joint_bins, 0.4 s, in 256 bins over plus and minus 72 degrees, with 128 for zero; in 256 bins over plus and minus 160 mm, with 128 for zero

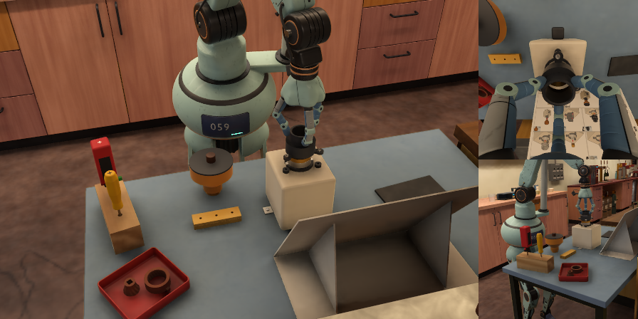R joints -24 12 112 -5 48 -43, 382 174 229, 0 0 -100, 34 94 0, 45, tips 0 -30 146, 27 16 146, -27 17 146. Torso joints 261. Base. Camera 1325 11 886, -79 2 -61, 4 100 -3

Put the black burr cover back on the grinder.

128 129 128 127 128 130 55 128 128 128 128 128 128 128 128 128 128 128 128 128
